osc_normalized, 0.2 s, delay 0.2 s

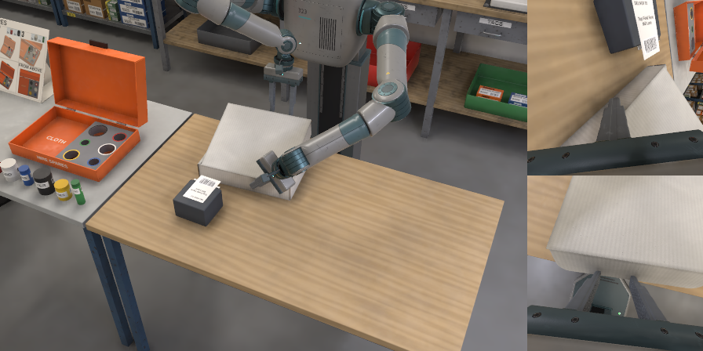R 375 -28 943, 14 1 -99, 10 -100 0, 60. L 681 16 853, -16 -65 -74, -18 -72 67, 0. Base. Camera 1958 737 2183, -66 -35 -66, -45 89 -3

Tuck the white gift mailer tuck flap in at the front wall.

[0.016, 0.002, -0.029, 0.000, 0.000, 0.000, 0.06, 0.000, 0.000, 0.000, 0.000, 0.000, 0.000, 1.00, 0.000, 0.000, 0.000]
